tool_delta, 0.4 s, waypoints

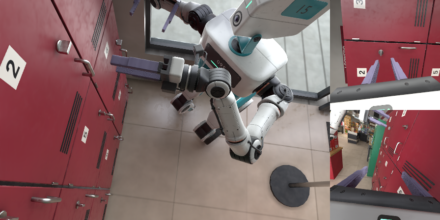R -12 719 629, -41 23 -88, -91 -15 39, 128. L -81 521 308, -98 7 21, 11 98 17, 44. Camera 1947, 7 94 34, 100 -7 0

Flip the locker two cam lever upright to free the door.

R500500500500500500500 L515482585509492521500
